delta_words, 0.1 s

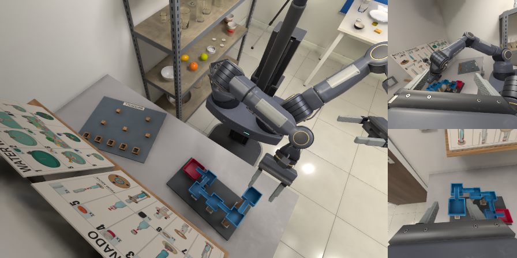R 259 698 177, -43 70 -57, -80 0 60, 68. L 531 547 342, -99 7 13, 15 39 91, 110. Base. Camera 1021, 3 86 51, 100 -4 0

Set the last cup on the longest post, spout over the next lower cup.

R right 21 up 32 near 1 tipnear 4 ccw 6 tipleft 3 open 40 L right 0 tipaway 0 B500500500
